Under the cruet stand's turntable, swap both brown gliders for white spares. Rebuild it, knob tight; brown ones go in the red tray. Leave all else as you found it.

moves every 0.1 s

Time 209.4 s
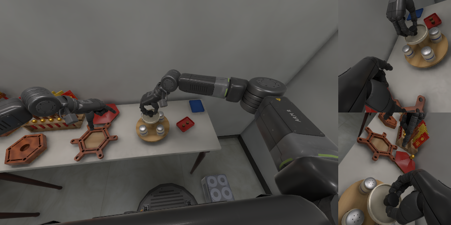C551 R478620351501600500402500518023t514527624i524566625m506566625r490540559l479540554e574564323 L427612333500600500442500419072t515512623i516394624m507456574r490460566l478461560e367555251 E494550

R501498499500538501500r500501497l500501498e505494500
R501499499500538500500
R501499500500540500500
R501499500500543500500t503515496r499501499l500501499
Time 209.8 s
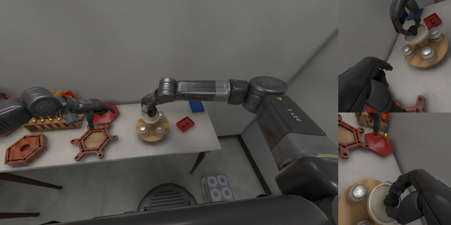C551 R478620351500600500427500569023t514527624i524566625m506566625r490541557l479540552e575564323 L427612333500600500442500419072t515512623i516394624m507456574r490460566l478461560e367555251 E494550

R501499500500546500500
R501499500500551500500e467509503
R500499500500553500500t502515496m500493498r500501499l500501499
R500499500500553500500e453509500
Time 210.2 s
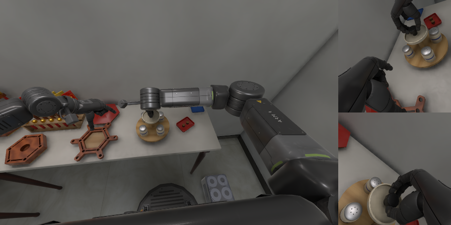C551 R478621351499600500493500600023t515527624i524566625m506565625r490542556l478542551e562568324 L427612333500600500442500419072t515512623i516394624m507456574r490460566l478461560e367555251 E494550

R501498500500553500500
R501499500500553499500e450504495
R501499500500553499500e450487496
R501499500500552499500e452478495
